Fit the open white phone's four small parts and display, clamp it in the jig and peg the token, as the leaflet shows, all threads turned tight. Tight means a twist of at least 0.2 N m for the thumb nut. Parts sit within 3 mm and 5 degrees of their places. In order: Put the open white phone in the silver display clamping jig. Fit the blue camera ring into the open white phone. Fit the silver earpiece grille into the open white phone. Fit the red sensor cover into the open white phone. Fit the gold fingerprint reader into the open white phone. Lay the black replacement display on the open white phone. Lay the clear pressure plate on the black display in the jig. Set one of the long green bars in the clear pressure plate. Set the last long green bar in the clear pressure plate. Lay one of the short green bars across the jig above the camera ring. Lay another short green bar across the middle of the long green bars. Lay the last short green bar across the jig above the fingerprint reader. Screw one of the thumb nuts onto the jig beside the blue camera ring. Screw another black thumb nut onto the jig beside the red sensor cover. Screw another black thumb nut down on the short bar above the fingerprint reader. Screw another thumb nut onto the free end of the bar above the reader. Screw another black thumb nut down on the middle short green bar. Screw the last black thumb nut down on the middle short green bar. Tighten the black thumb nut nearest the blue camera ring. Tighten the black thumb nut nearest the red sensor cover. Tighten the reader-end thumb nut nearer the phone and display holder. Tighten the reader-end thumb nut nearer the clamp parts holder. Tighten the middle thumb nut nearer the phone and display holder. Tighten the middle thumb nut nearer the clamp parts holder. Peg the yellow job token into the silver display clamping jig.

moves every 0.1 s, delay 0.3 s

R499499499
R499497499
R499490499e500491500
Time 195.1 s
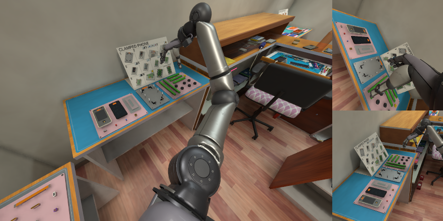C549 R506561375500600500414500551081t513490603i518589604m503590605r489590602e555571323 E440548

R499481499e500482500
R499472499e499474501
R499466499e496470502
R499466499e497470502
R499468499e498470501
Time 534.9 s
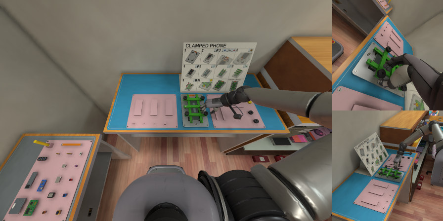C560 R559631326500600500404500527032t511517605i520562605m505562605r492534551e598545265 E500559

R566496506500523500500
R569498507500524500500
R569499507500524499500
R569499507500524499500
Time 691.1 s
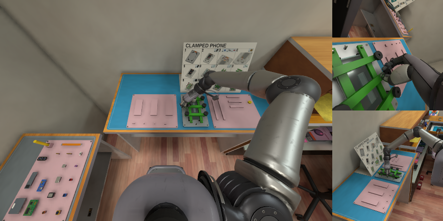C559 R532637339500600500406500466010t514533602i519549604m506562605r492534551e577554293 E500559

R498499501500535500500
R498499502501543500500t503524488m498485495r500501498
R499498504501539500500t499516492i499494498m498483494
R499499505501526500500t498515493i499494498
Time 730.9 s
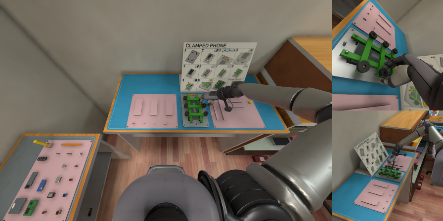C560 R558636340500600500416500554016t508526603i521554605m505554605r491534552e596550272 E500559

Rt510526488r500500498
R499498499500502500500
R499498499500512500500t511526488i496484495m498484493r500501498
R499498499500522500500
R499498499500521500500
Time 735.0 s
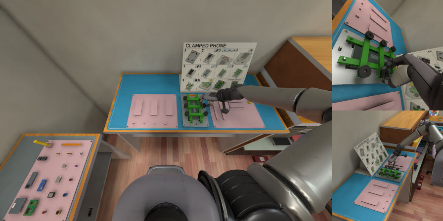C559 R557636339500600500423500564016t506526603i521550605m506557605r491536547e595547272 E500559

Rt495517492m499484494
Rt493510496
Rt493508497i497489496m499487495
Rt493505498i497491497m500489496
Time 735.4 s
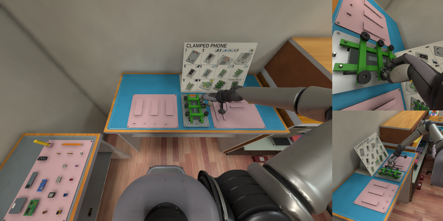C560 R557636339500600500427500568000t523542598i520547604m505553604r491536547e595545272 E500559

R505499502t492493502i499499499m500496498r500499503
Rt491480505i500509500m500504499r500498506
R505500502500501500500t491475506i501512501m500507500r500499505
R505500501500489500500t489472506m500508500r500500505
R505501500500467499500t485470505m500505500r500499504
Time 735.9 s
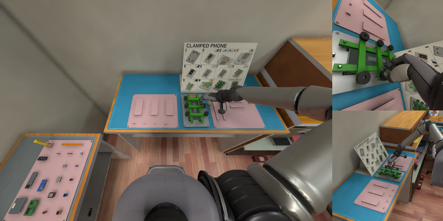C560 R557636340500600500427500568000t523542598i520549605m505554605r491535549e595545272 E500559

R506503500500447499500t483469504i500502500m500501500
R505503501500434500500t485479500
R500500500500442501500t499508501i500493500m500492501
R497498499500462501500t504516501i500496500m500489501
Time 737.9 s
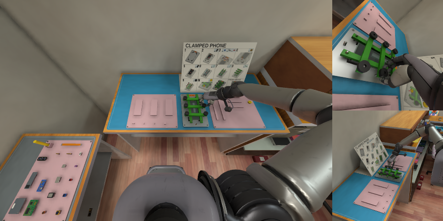C560 R557636340500600501412500547017t509526603i520556605m505555604r491534551e596552272 E500559

R498498498500516500500
R498498498500516500500
Rt511527488r500501499
hold
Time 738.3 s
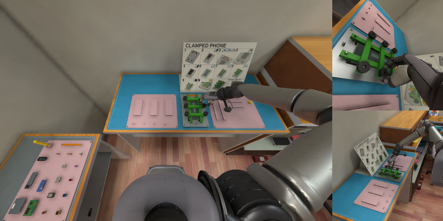C560 R557636340500600500415500553016t509526603i520555604m505555604r491535548e596550271 E500559

hold
Rt514527487r500501499
hold
R498498499500493500500t508514495i499494498m499493497
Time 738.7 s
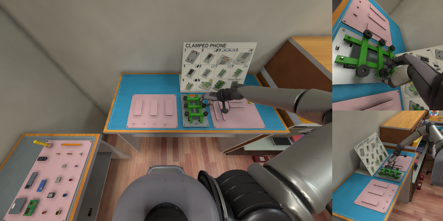C560 R557636340500600501420500560016t508527603i520555604m506555605r491536547e596549271 E500559

R498498499500480500500t499500500i500499500m500499500r500499501
R498499499500468499500t500499500i500502500m500501500
R499499499500461499500t500498500i500503500m500503500
R499497499500463500500t500498500i500504500m500504500
R499493499500471500500t501494500i500505500m500506500r500500502
R498489500500477500500t504493500r500499504
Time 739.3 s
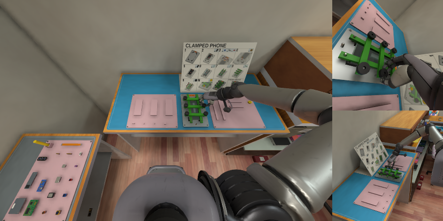C560 R557636340500600500409500541020t507524604i521556605m505556605r491535548e596554273 E500559

R496486499500480500500t504495500i499501500m500502500r500498505
R488487500500480500500t503499501i499500501r500499505
R477492500500479500500t502500501
R466496500500478500500r500500502
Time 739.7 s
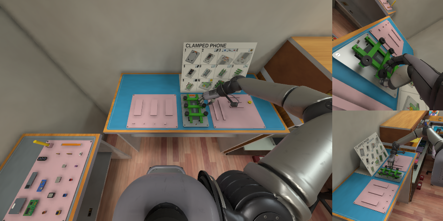C560 R557634340500600501400500506032t510517604i520561604m505562605r491534551e594555278 E500559

R460499500500478500500
R457499499500478500500r500500501
R457499499500478500500
R459500499500478500500
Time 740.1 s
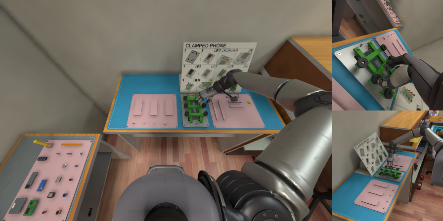C560 R550632340500600501401500485032t512517605i520561605m505562605r491534555e588555284 E500559

R461500499500479500500
R469503499500479500500
R480507499500479500500
R491511499500480500500
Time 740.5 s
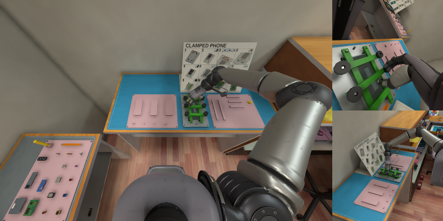C560 R537632340500600500408500461032t512517605i520561605m505562605r491534555e580555291 E500559

R496511499500481500500
R498509499500486500500t500509500i500491500m500492500
Rt501505499i500496499m500497500
Rt501513497i500493499m500495499r500500499
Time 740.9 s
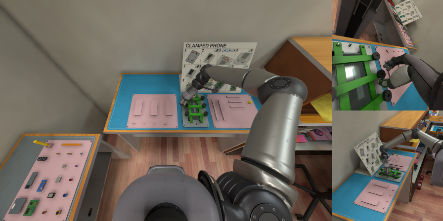C560 R531634340500600500419500441032t512517605i520561605m505562605r491534555e573558296 E500559

Rt500500499i500499500m500495500r501500500
R499499499500499500500t500498500i500501500m500496500
R499499499t501507499i499497499m500497499
R500499500500507500500t502520494i499491497m500494497r500500498
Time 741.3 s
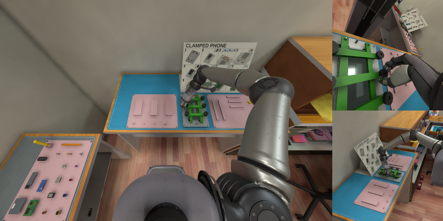C560 R531636340500600500425500433021t513523604i520556605m505556605r492534555e571559297 E500559

R500500500500522500500t502519495i499492498
R499499499500535500500t502518494i499492498m500493497r499500497
R499499499501543500500t503519493i498491497m499492496
R499499499500538500500t504520493i498488497m499490496r500500498
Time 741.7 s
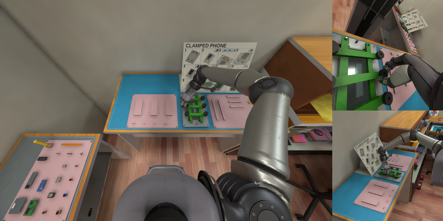C560 R531636340500600500421500438018t512524604i520555605m505556605r492534554e573559297 E500559

R499499499500525500500t506521493r500500498
Rt509523491i498487496m500488496r500500498
Rt511527489i498487495m500487495r500500498
Rt512528488i497486495m500486494r500501498
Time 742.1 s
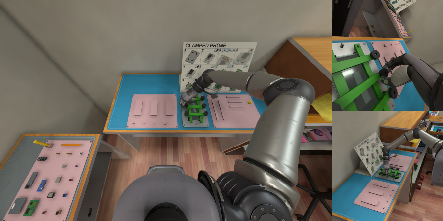C559 R531636340500600500403500475017t507525603i520553605m505555604r492534551e580555292 E500559

Rt513528488m499486494r500501498
R499499499500503500500
R499499500500512500500
R499499500500522500500t515528487r500501499
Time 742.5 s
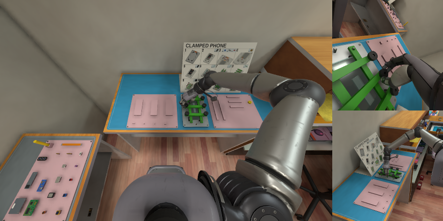C560 R531636340500600500402500478016t507526603i520553605m506555605r492535549e581555291 E500559

R499499500500521500500
hold
Rt517528487
hold
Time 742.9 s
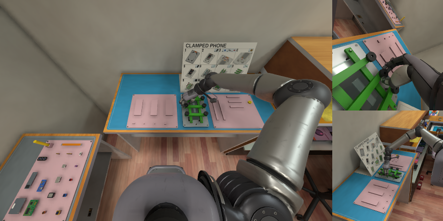C560 R531636340500600500400500495016t506526603i520553605m505555605r492536547e583553289 E500559

Rt519529486i497486494
hold
Rt520529486i497485494
Rt513522492i498488496m499489496
Rt505507499i499495499m500497499
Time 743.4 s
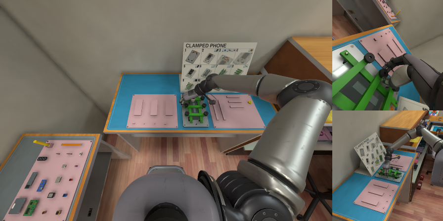C560 R531636340500600500400500499016t505526603i520553605m505555605r492536547e583553288 E500559

R499499497501498499500t499499500i499500500m501502500
R499499498501483499500t499498500i499502500m501503500
R499499498501467499500t500497500i499503500m501504500
R499499499500468500500t501496500i500504500m500504500
Rt508500501i500496500m500496500r500498508
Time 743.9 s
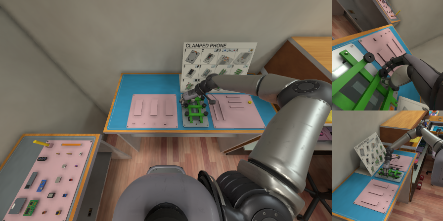C560 R531636340500600500400500498019t505525603i520555605m505556605r492536547e583553289 E500559

Rt508500501m500496500
Rt506500501m500495500
Ri500499500
Rt501512497i499494498m500496498
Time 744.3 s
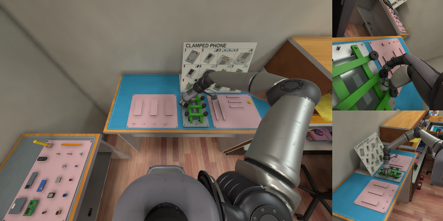C560 R531636340500600500405500468022t509522604i520556605m505557605r492534551e579556292 E500559

Rt502524492i498489496m499491496r500500498
R499500499500502500500t503531487i498485494m499487494
R499499499500514500500r500500497
R498499500500529500500t501525490i498486495
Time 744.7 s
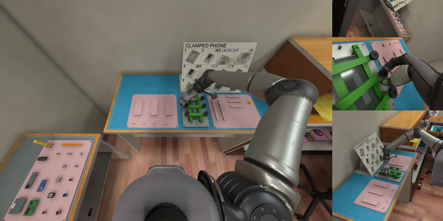C560 R531636340500600500405500467018t512524604i520554605m505555605r492534554e579556292 E500559

R499499499500540500500t502528488i497485495m500486494r500500498
R499499500500543500500t502521492i498490497m500489496r500500498
R499499501500532500500t505523492r500500498
Rt508525490i498490496m499486494r500500498
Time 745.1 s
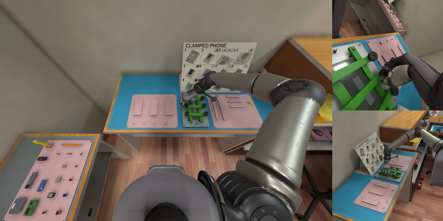C559 R531636340500600500400500491016t509525604i521552605m505555605r492534552e582554289 E500559

Rt510528489i497489496m499484493r500501498
R500499503501503500500t511528488r500501498
Rt512528488
Rm498483493r500501499
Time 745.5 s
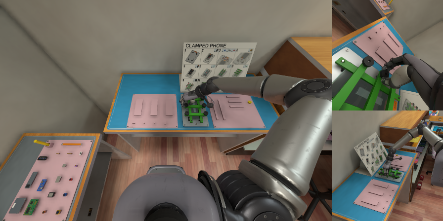C559 R531636340500600500402500518015t505525603i520550604m506556605r492534549e584550287 E500559

hold
R500499503500505500500t513527488m499483492r500501499
R500499503500514500500
R500499503500517500500
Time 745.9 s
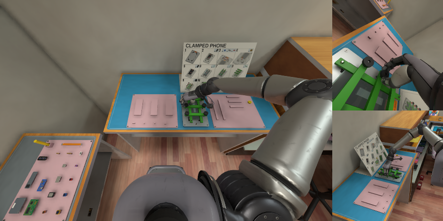C559 R531636340500600500402500518015t505526603i520550605m505557605r492535548e585550286 E500559

Rt514527489
R500499503501508499500
hold
hold
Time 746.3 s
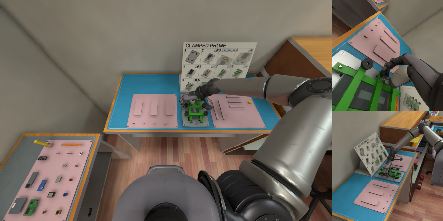C559 R531636340499600500405500532015t506526603i520550605m507557605r492536547e585548285 E500559

R500499504t515526489i498491496
Rt512520493i498493497m497486494
Rt504507499i499498500m499495499
Rt500499500i500501500m500501500
Rt500498500i500502500m501502500
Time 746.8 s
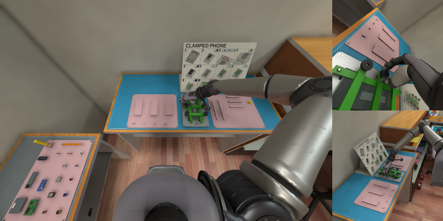C559 R531636339500600500406500533015t506526603i520550604m507557605r492536547e585547285 E500559

R500498503t500497500i500503500m501503500
R500493503500500500500t500496500i500504500m501504500
R501486502t504493501i499509500m499506500r500499504
R507476502500503500500t505494501i499509500m498502500r500498505
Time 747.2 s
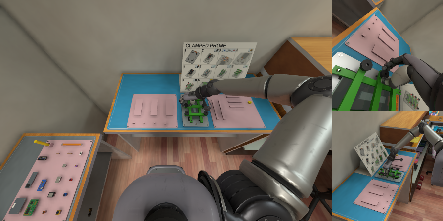C559 R531636340500600500406500534020t505523603i521552605m507560606r492536547e584547285 E500559

R515469501500507500500t505497501i499506500m498499500r500498506
R528473502500514500500t504499500i500502500r500499504
R539483504500519500500i500499500r500500503
R547493506500523500500r500500502
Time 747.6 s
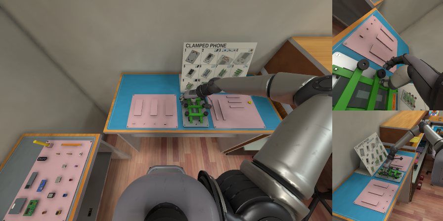C560 R532631340500600500407500536034t509517604i520562605m506564606r492534551e585543282 E500559

R550497506500524500500t501500500
R551499506500524499500
R551499506500524499500
R551499506500524499500
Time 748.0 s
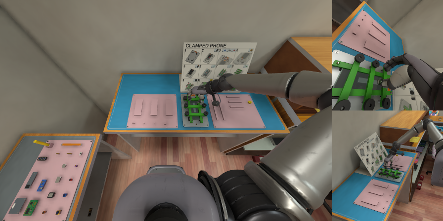C560 R546626342500600500418499557033t512517604i520562605m506562606r492534555e590540275 E500559

R551499506500525500500
R551499506500525500500
R551500506500525500500
R551499507500524499500
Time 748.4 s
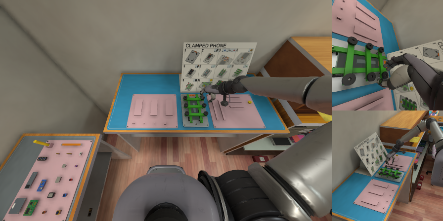C560 R561626344500600500434500575033t512517604i520562605m506562606r492534555e592538269 E500559

R551499507500524499500
R551499507500524499500
R551499506500524500500
R551499506500524500500
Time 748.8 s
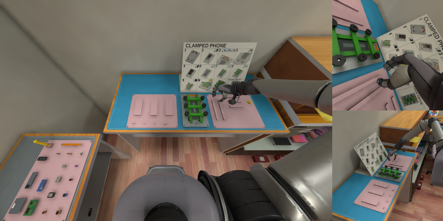C560 R578626346500600500457500590033t512517604i520562605m506562606r492534555e593537267 E500559

R551499506500524500500
R551499506500525499500
R551499506500525499500
R551499506500524499500
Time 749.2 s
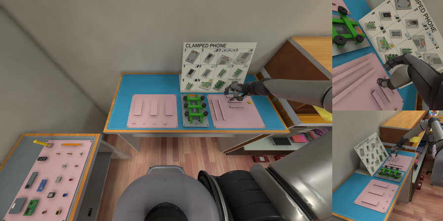C560 R595626348499600500483500598033t512517604i520562605m506562606r492534555e593537267 E500559

R551499506500524499500
R551499506500524500500
R550501507500524500500
R548506506500523499500
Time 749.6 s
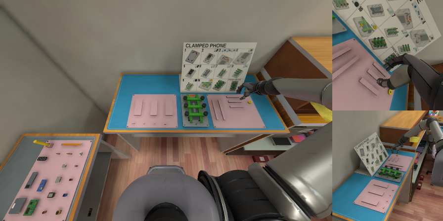C560 R612626350500600500510500599033t512517604i520562605m506562606r492534555e591538271 E500559

R544512506500522499500
R536519504500518499500
R526524503501513499500
R516529502501508500500
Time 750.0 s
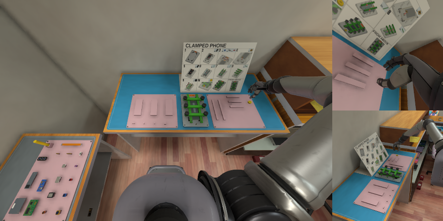C560 R628627352500600499536501593033t512517604i520562605m506562606r492534555e589544278 E500559

R510531500501505500500
R504528500
R502523499
R499514499
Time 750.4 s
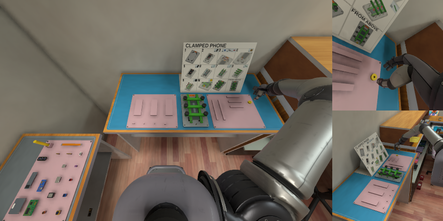C560 R637635354500600500549501587033t512517604i520562605m506562606r492534555e589553282 E500559

R499507499500500499500
hold
hold
hold
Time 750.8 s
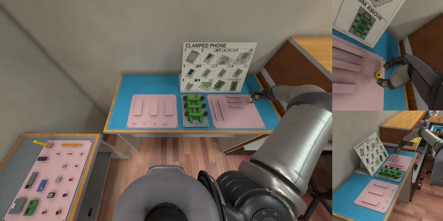C560 R638643354500600500551500586033t512517604i520562605m506562606r492534555e590558283 E500559

R499503499500498500500
R499507499500495500500
R499511499500493500500
R500511498500493500500t500504500i500496500m500495499
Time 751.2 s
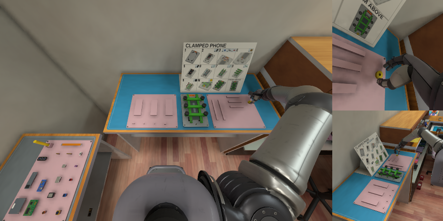C560 R638644354500600500550500587033t512517604i520562605m506562606r492534555e590558283 E500559

R500508498500495500500i500495500m500494499
Rt500504500i500495500m500494500
Rt500504500i500495500m500495500
Rt500504500i500495500m500495500
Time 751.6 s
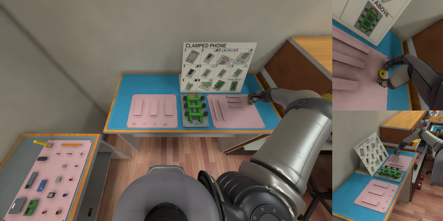C560 R638647354500600500544500590027t513519604i520559605m506558605r492534555e592563282 E500559

Rt500504500i500495500m500495500
R499501500t500504500i500495500m500495500
Rt500505500i500495500m500495500
Rt500500499i499500500m500495500
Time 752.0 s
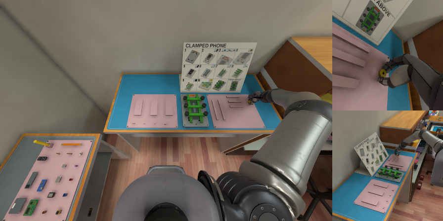C559 R639647354500600500543500590018t513522605i520553605m506552605r492534555e593563282 E500559

Rt501506499i499498499m499498499
R499501499t501511497i499496498m499497498r500500498
R499497499t501516496i499493498m499496498
R499492499m500496498r500500497
